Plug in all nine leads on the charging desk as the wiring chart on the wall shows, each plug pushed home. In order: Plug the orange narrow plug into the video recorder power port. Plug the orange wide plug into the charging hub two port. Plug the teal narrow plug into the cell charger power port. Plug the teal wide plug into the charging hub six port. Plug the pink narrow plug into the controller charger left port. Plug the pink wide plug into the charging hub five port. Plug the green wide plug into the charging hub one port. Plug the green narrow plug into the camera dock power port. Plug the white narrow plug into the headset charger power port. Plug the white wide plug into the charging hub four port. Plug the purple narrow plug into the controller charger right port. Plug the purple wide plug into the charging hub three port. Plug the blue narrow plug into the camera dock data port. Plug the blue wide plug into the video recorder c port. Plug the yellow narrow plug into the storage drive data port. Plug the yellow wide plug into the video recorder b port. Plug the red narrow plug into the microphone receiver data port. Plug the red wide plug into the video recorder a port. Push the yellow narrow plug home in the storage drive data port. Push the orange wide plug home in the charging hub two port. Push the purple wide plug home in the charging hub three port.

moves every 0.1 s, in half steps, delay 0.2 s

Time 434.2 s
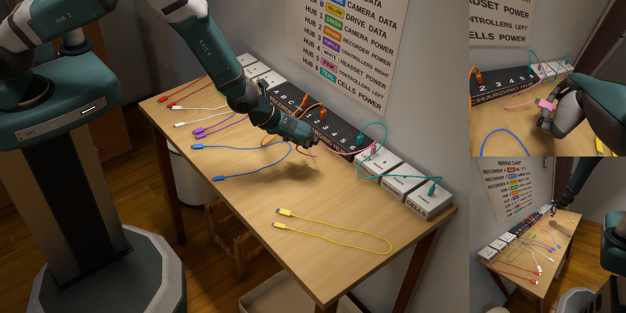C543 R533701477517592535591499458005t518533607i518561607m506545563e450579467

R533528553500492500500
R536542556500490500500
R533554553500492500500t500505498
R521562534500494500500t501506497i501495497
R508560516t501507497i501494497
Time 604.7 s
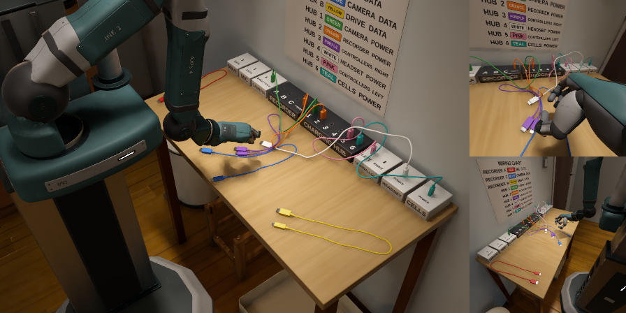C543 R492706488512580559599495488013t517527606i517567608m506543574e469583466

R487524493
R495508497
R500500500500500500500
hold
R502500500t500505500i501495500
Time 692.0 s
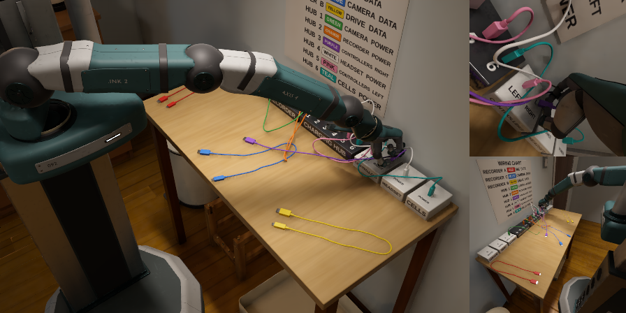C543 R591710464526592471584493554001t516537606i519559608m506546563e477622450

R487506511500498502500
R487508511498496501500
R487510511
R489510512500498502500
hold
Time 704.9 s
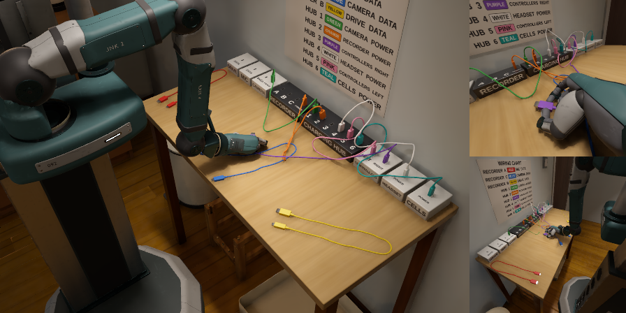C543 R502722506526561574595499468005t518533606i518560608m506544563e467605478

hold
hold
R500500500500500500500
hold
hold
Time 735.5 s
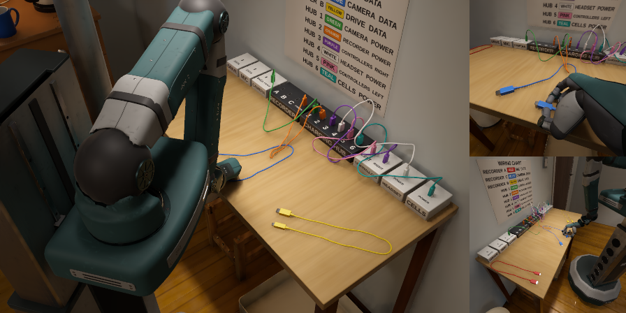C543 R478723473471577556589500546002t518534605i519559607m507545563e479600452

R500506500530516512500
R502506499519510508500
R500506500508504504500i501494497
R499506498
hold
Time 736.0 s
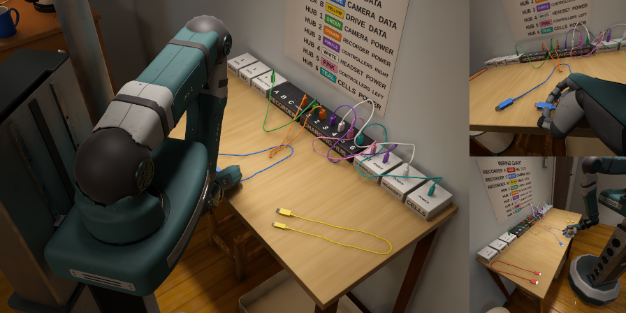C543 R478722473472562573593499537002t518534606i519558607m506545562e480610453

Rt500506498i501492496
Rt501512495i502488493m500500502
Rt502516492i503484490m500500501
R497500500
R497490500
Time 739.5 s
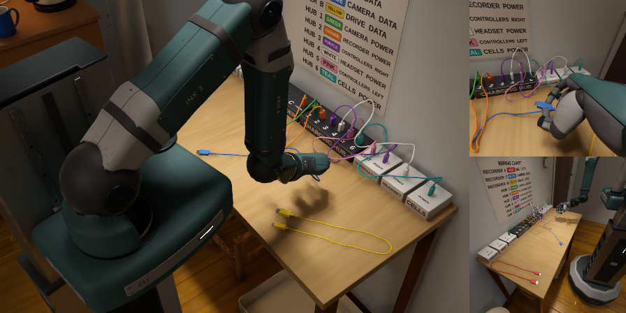C543 R539701451504577564600500494002t518534606i519558608m506546562e503575412

B500500454
B500500465
R500498502 B500500477
B500500489
R498500502 B496500497
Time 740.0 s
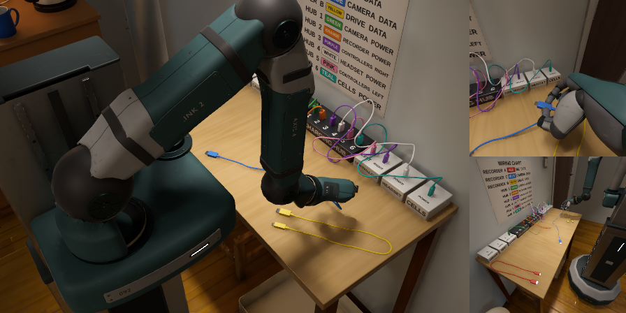C543 R549701433514577563598500478002t518534606i519558608m506546562e507575401

B489500500
B479500501
B469500500
B460500500
B452500499
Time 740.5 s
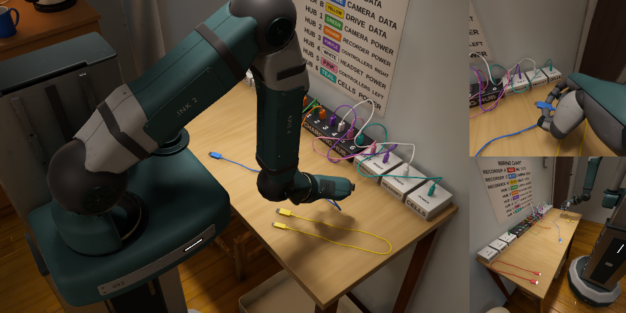C543 R545701439515577563597500478002t518534606i519558608m506546562e503575407

B446500499
B440500499
B435500499
B431500498
B430500498
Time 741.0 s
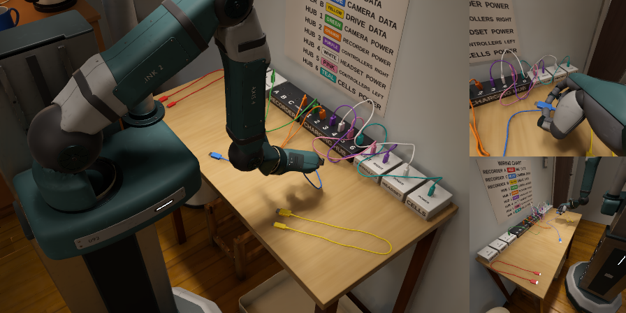C543 R529701464515577563597500477002t518534606i519558608m506546562e487575432

B430500498
B431500498
B433500498
B437500499
B442500499
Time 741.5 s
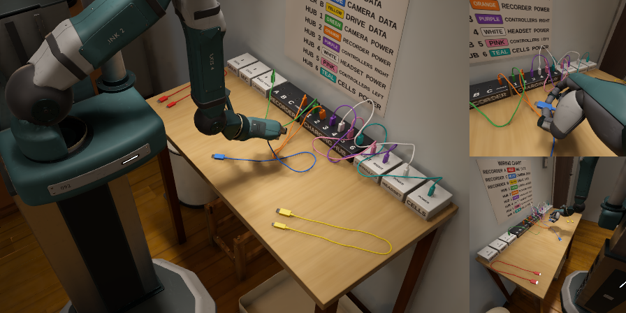C543 R509701495515577562597500477002t518534606i519558608m506546562e467575463

B449500499
B456500499
B464500499
B473500499
Rt501506498i501491494 B483500500
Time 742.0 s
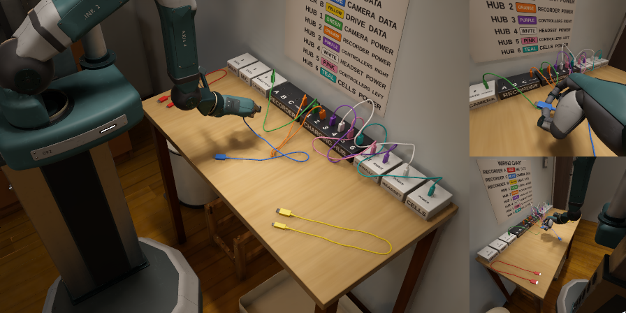C543 R496701516516577562597500476002t518534606i519558608m506546562e453575485

B492500500
hold
hold
hold
hold
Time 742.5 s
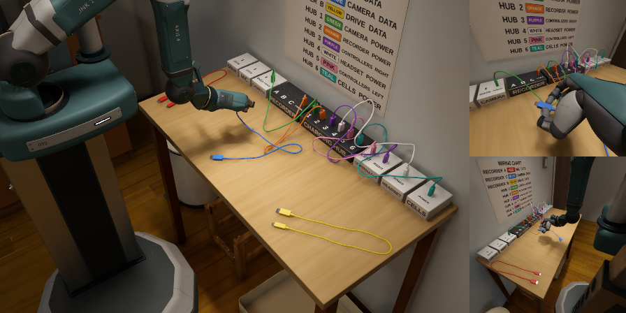C543 R493701520516577562597500476002t518534607i519557608m506546562e451575489

R523500465500510500500
R547500433500518500500
R555500419500522500500
R556498417500522500500t501508497
R556498417500522500500t500508497i502491494
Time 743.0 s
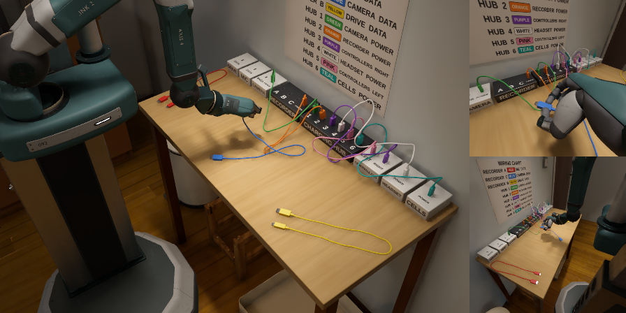C543 R501701509522576561594500466003t518534607i519557608m506546562e454575482

R556500415500520500500t500507497
R556500415500520500500t500509496i502490493
R551500420500518500500t500508497i501491494
R532498447498512500500t501509496i501489493
Ri501490493
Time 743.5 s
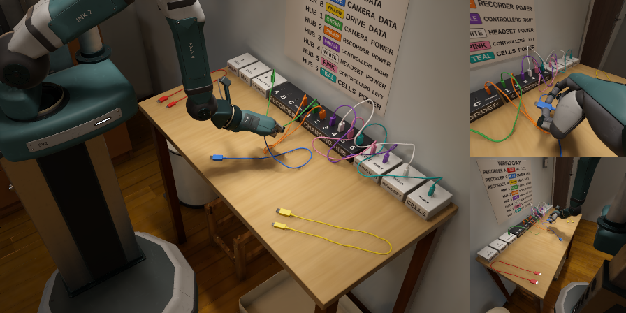C543 R516701489533576556586500449002t518534607i520557608m506546562e458576469

R503498494t501507497i501492494
hold
hold
B500500502
B500500511
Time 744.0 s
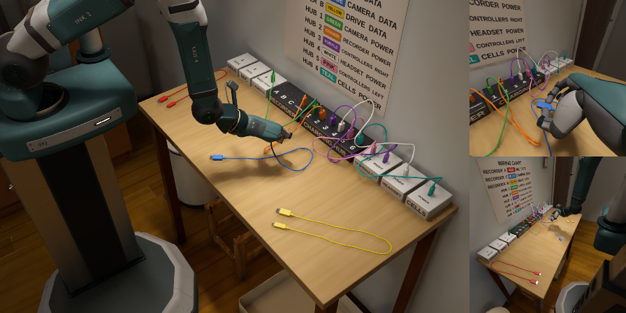C543 R518701486534577555585500448002t518534607i520557607m506546562e458576467

B500500523
R500500502500500500500 B500500527
B500500518
R499500498 B496500506
B489500499
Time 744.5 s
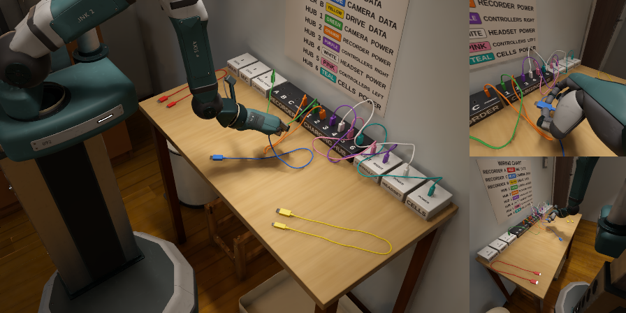C543 R517701495530577557588500453002t518534607i520557607m506546562e458576472

B480500499
B470500499
B462500500
B454500500
B447500500
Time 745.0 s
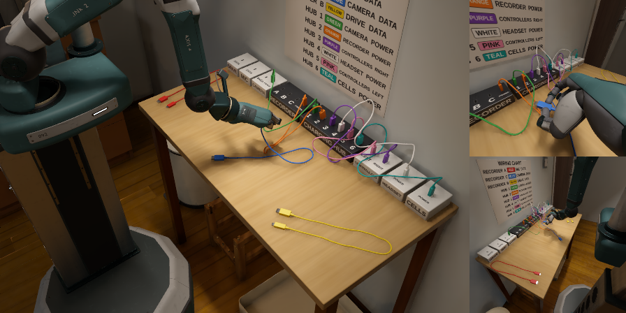C543 R509701504530577557588500453002t518534607i520557607m506546562e451576482

B441500499
B437500500
B433500500
B430500500
B429500500
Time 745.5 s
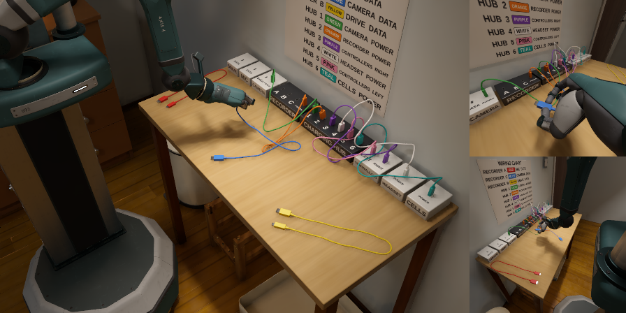C543 R491701530530577557588500453002t518534607i520557607m506546562e433576508

B430500500
B431500500
B434500500
B438500500
B443500500
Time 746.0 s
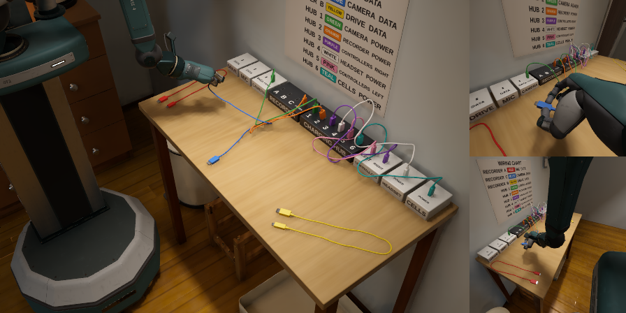C543 R469701561530577557588500453002t518534607i520557607m506546562e411576538

B449500500
B456500500
B463500500
B472500500
B482500500
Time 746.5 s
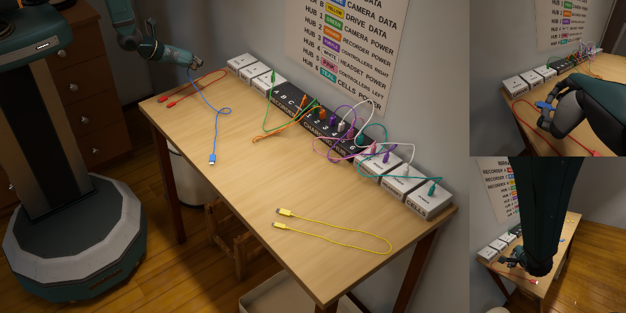C543 R454701582530577557588500453002t518534607i520557607m506546562e396576559

B492500500
hold
hold
hold
hold
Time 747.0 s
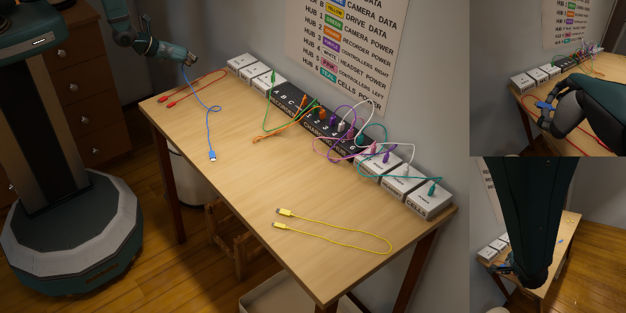C543 R452701585530577557588500453002t518534607i520557607m506546562e393576563

hold
R534502471495504503500
R566506442491508504500
R579506429490508506500t500508497i500491495
R579506429488508505500t501510496i501490494
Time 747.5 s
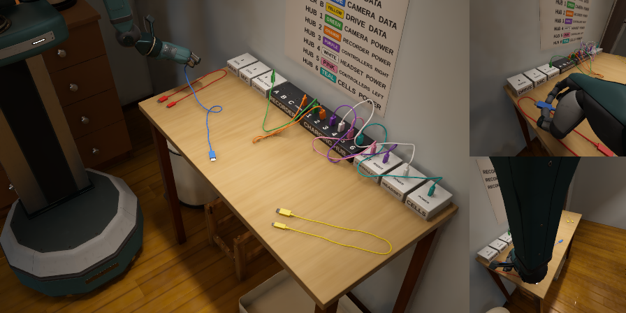C543 R459702580530579553587500451002t518534607i520557607m506546562e395577560

R578502435484500506500t501512495i502488493
R577498441478492507500t501513493i503487491
R565492454474484506500t501515492i503485490
R551490469472480505500t501516491i504484489
R542488480472476503500
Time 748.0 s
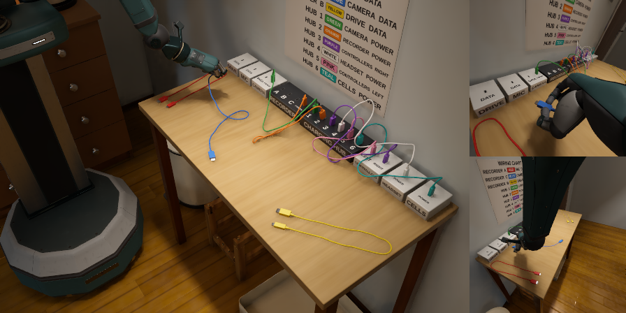C543 R479702565524588540589497454002t519534607i518557607m506546562e397581552

R538488487472474503500t500513494i503487492
R533488492472474503500t500508496i502491494
R531488493474474504500t500507497i502492495
R528488497474474504500
R527488499475472502500t499507497
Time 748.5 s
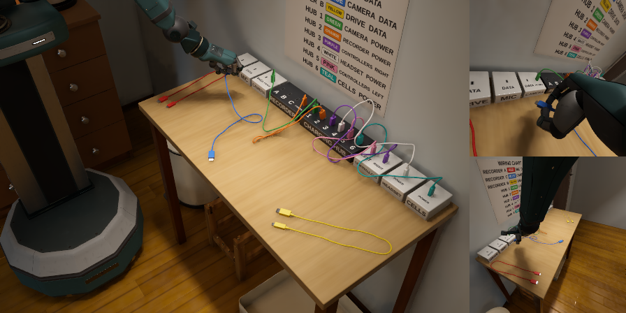C543 R488700561513597521597491478002t519534607i519557607m506546562e398583550

R527488500475472502500
R527488500477472502500
R529488501477472502500
R528488503477472502500
R530488505477472502500
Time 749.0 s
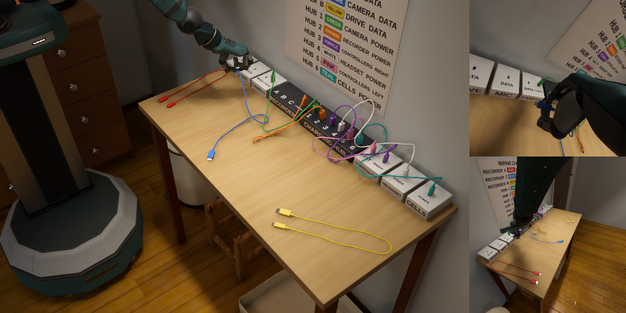C543 R496697560508600500600492505002t518534607i519557607m506546562e399585551

R530490505477472501500
R529492507477472501500
R531492510478470499500t500508496
R535492515478470497500t500507497
R536496521479470495500t500509496i501490494
